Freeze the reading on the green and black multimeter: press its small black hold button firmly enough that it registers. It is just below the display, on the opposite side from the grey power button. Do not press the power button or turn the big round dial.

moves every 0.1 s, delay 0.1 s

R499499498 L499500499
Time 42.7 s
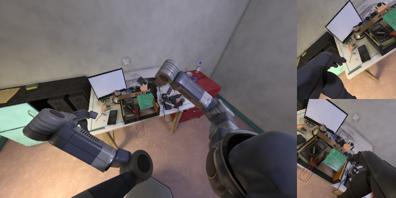C545 R506597357500600500468500595096t515488623i521606624m504606625r487607622l472604602e579588317 L426610311500600500532500405096t515512623i521394624m504394625r487393622l472396602e490602266

Lt507496501i500497499m500499500
Lt537473501i501491496m500491499r500496499
L500499498t557443487i503475486m500478495r499487495l497496497
Lt549419466i505470479m500462483r496472485l494491493
Lt509414453i504473478m500465479r496470480l490484486
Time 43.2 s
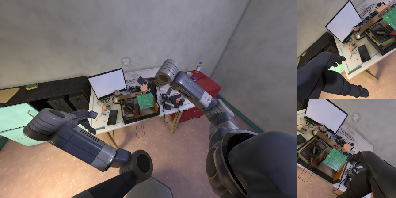C545 R506597357500600500468500595096t515488623i521606624m504606625r487607622l472604602e579588317 L426610311500600500532500405073t574458611i524372613m504369619r486378616l469393601e491602266

Lt485440464r497480484l491484485
Lt480469481i501495495r498491492l495492492
Lt489490495i499500500m501500500l498498497
Lt496506506i493523517m500522516r500511509l499502501
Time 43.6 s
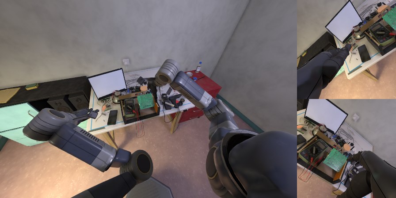C545 R506597357500600500468500595096t515488623i521606624m504606625r487607622l472604602e579588317 L426610311500600500532500405029t561399575i526361603m504348603r483357600l462381590e491602266

Lt493521512i490557526m500576517r503554521l502524513
Lt482535511i494577518m501600481r506592497l510562506
Lt468541501i499564504m502576453r507584457l515574476
Lt464544496i501534497m502530456r505544448l511549456
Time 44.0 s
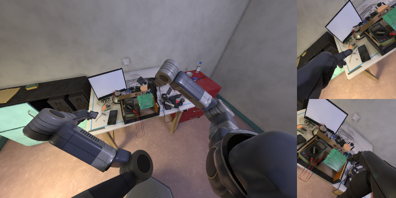C545 R506597357500600500468500595096t515488623i521606624m504606625r487607622l472604602e579588317 L426610311500600500532500405000t557411585i516428629m505443606r487436612l469430604e491602266

Lt468542495i500514497m501505481l507515464
Lt471542491i499507498l503501485
Lt474540491r500500497l501500496
L501502503501501500500t475540490i499507498m500500499
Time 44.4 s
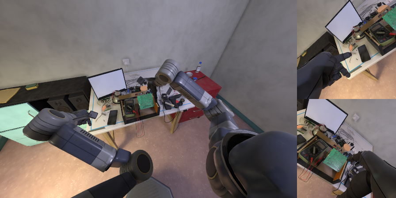C545 R506597357500600500468500595096t515488623i521606624m504606625r487607622l472604602e579588317 L426610311500600500532500405000t540411597i516445627m506456575r490460567l478462561e491602266

L503505511502502500500t485544484i498506498
L506508520503502500500t490530495i498502499
L509511529504503500500t495512500
L511514535505504501500t495510500i497495501
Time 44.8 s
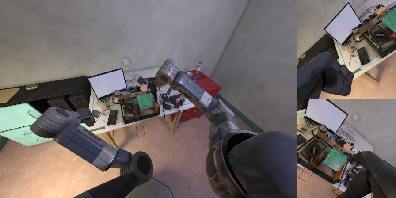C545 R506597357500600500468500595096t515488623i521606624m504606625r487607622l472604602e579588317 L428612318500600503529503404000t531445582i519460622m506456574r490460566l478462560e491603263

L512516539506505501500t495510501i496493501e501504494
L513517542507505501500t495510501e500503497
L513518543507505501500t495509502i495490503e497504499
L513519542506505501500t494510502i495489501e495504501
